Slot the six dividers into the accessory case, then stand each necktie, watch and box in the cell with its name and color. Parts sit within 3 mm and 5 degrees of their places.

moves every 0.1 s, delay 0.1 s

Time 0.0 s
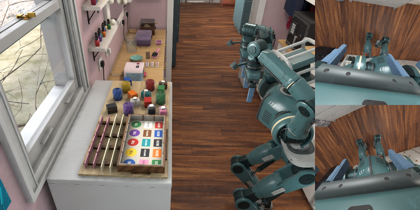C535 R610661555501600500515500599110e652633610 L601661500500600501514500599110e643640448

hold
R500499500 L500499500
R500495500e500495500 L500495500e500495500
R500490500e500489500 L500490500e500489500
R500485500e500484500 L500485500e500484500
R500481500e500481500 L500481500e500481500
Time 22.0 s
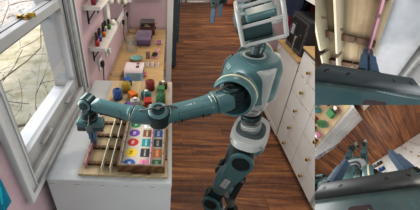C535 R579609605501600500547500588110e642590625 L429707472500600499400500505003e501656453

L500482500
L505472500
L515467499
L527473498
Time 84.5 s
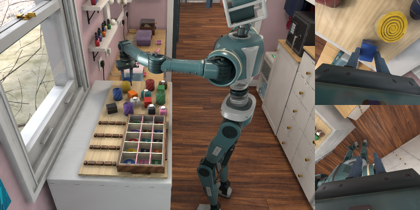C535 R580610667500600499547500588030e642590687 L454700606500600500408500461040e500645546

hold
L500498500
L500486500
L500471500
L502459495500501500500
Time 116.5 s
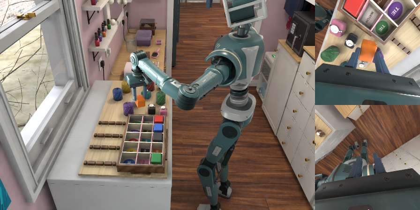C535 R580610666500600499547500588030e642590687 L479682521499600500406499467039e530646471

L517500448500509500500
L516500448499509500500e539497482
L516500448499509500500e538499486
L516500448500508500500e536498489
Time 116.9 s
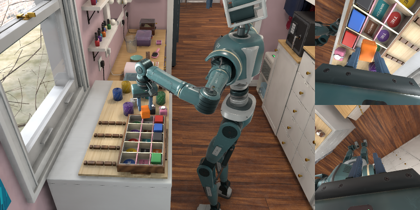C535 R580610667500600499547500588030e642590687 L486682498499600500402499480039e548643461

L517500447500508499500e535499491
L517500448499509500500
L517501447499509500500
L516502448499509500500
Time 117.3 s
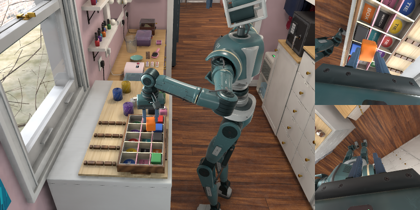C535 R580610666500600499547500588030e642590687 L493682475499600501400499493039e564643456

L515505451500508500500
L512511463500507500500
L507514477499505500500
L503509490
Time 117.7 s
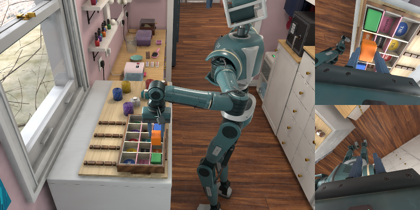C535 R580610666500600499547500588030e642590687 L499686457500600501400500504039e574642455

hold
L500500500
hold
L500502501
L500510501
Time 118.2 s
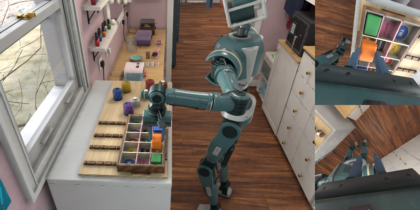C535 R580610667500600499547500588030e642590687 L499687455500600500400500505039e575642455

L500518501500501499500e499504500
L499522501e499504500
L499521500e500503500
Re501497501 L500517500e501502500
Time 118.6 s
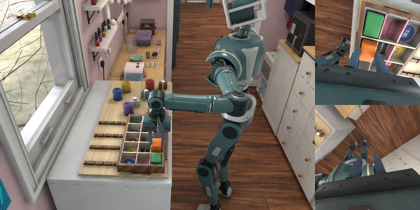C535 R579610667500600499547500588030e642591686 L499695456501600500400501506039e575643455

L501512500
L500506500
L500502500500500500510
L500500500500500500504
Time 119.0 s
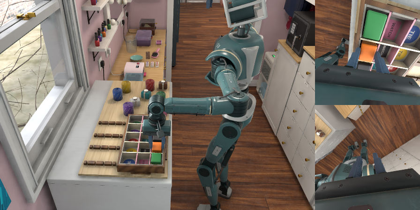C535 R580610667500600500547500588030e642590687 L499699456501600500400501506039e575643455

L500499500
L500496500
L500491501500499500500
L500482503500498500500
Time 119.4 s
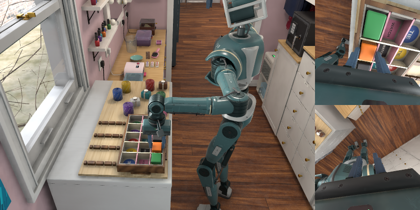C535 R580610667500600499547500588030e642590687 L499698456501600500400501506043e575643455

L499474508500496500500
L496477526500491500500
L493485545500487500511e488503500
L492492554500486499500
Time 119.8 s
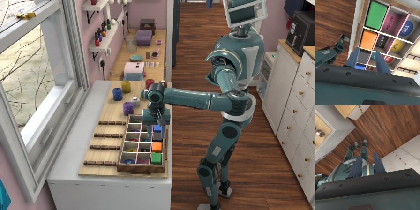C535 R580610666500600500547500588030e642590687 L498689464500600500400500496043e574642455

L492497556501485500500
L492500555501484500500
L492500555500484500500
L492500556500485499500
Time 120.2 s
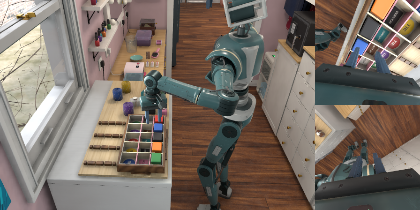C535 R580610666500600500547500588030e642590687 L495688487500600500404500474045e565642456

L492500556501485500500
L492500555501484500500
L492500555501484500500
L492500556500485500500
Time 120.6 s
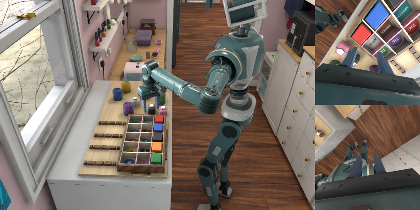C535 R580610666500600500547500588030e642590687 L492687512500600500412500452054e549643460

L492500555500485500500
L492500555500484500500
L492500555500484500500
L491500556501485500500e458504535
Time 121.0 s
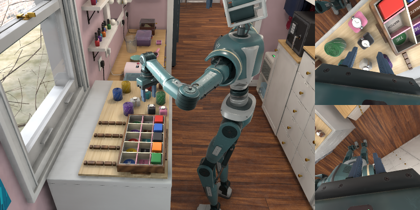C535 R580610667500600500547500588030e642590687 L489687536500600500425500434054e530646470

L491500555501485500500e462501538
L492500554500484500500
L493503551500485500500
L494507541500488500500
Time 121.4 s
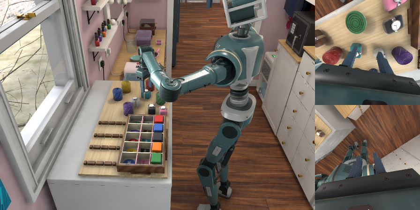C535 R580610667500600500547500588030e642590687 L485688559500600500442500419054e513647488

L496509528500492500500
L498506514501496500500
L499502504501498501500
hold
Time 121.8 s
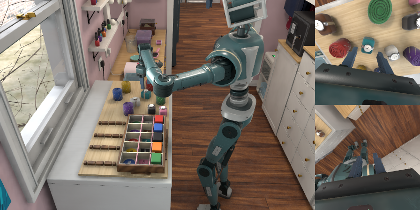C535 R579610667500600499547500588030e642590687 L484690570500600500451500413054e507648499

hold
L500513499500498500500
L500526499500496499500
L500526499
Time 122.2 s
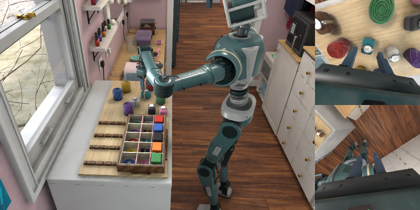C535 R580610667500600499547500588030e642590687 L484694570500600500453500412054e507649498

L500518499
L500509500
hold
hold
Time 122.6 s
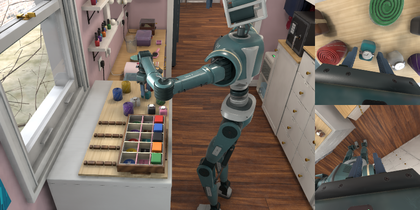C535 R580610667500600499547500588030e642590687 L484701569501600500454501411054e507652498

L500500500500500500481
hold
hold
hold
hold
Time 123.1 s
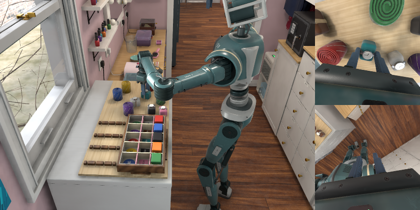C535 R580610667500600499547500588030e642590687 L484701569501600500454501411040e507652498

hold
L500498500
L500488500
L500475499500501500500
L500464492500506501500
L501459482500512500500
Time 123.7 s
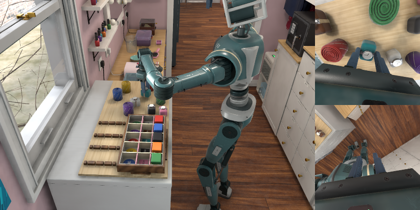C535 R579610667500600499547500588030e642590687 L484696569500600500454501411040e507651498

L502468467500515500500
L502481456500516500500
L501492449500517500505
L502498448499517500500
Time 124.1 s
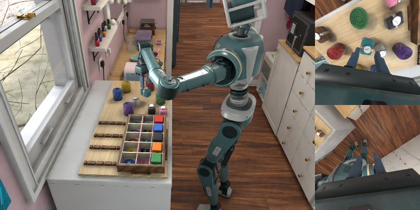C535 R580610667500600499547500588030e642590687 L484682556500600501437500422038e513646488

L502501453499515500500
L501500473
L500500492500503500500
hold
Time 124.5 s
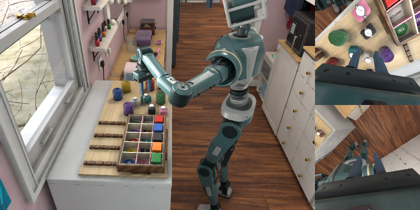C535 R580609666500600499547500588030e642590687 L485682538500600500423500436035e523646476

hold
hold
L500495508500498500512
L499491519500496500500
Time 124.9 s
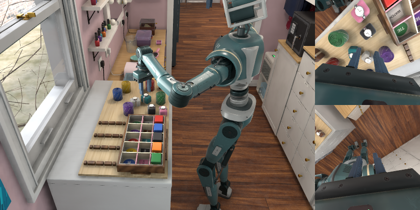C535 R580610667500600499547500588030e642590687 L485682538500600500422500437035e523646476

L499493533500493500500
L499501540500492500500
L499515536500492500500
L499526527500492500500
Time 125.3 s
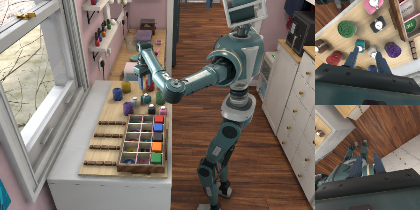C535 R580610667500600500547500588030e642590687 L484680551500600500428500431047e515646485

L499526515500493500500
L500521506500496500500
L500511501500498500500
hold
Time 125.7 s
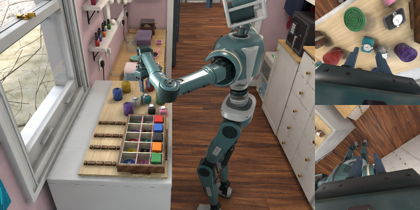C535 R579610667500600500547500588030e642590687 L484690558500600500435500424047e512649489

L500500500
hold
L500502500
L500513500500499500500
L500523500501498500500
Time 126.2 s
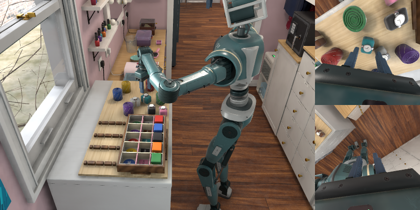C535 R580610667500600499547500588030e642590687 L484691558500600500436500424047e512650489

L500523501
L500517500500499500500
L500510500
hold
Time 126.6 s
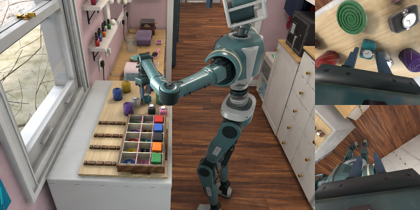C535 R579610666500600499547500588030e642590687 L484700558500600500437500422047e513652489

hold
L500500500500500500488
hold
hold
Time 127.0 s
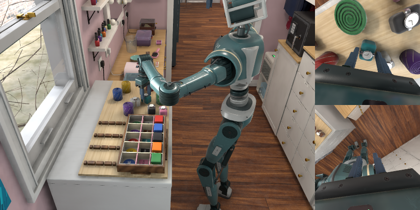C535 R580610667500600499547500588030e642590687 L484701558500600500437500422041e513653489

hold
L500498500
L500487500
L500474499500501500500
L500464492500506500500
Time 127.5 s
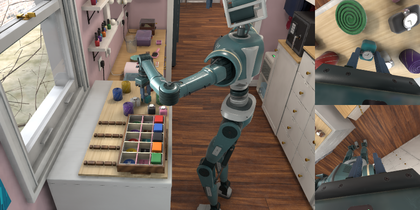C535 R579610666500600499547500588030e642590687 L484699558500600500437500422040e513652489

L501460482500511500500
L502469467500514500500
L502482456500515500500
L502492450500515500500
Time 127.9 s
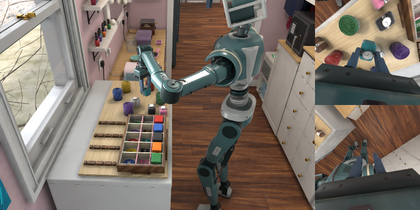C535 R580610667500600499547500588030e642590687 L484684551500600500427500432040e516648484

L502497448500515500500
L502500448500515500500
L502500448500515500500
L502500449500515500500
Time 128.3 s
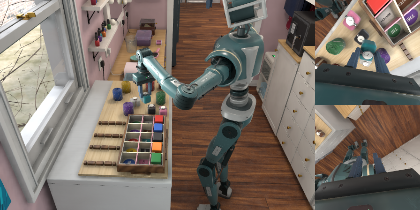C535 R580610667500600499547500588030e642590687 L485682528500600501414500450040e530646470

L502500449499515500500
L502500448499516500500e531497484
L502500449500516501500e530499487
L502500448500515501500
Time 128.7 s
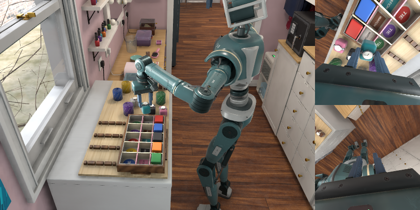C535 R580610667500600499547500588030e642590687 L486682506500600500405501470040e545644462

L502500448499515500500
L502501450499515500500
L501503453500514500500
L501507463500512500500
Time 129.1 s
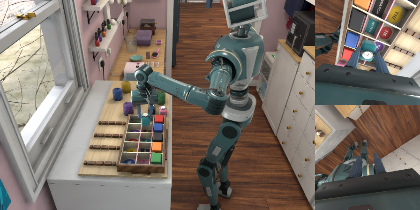C535 R580610666500600499547500588030e642590687 L486682484500600501400500492040e556643458

L501509476499509500500
L500506489
L500502496
hold
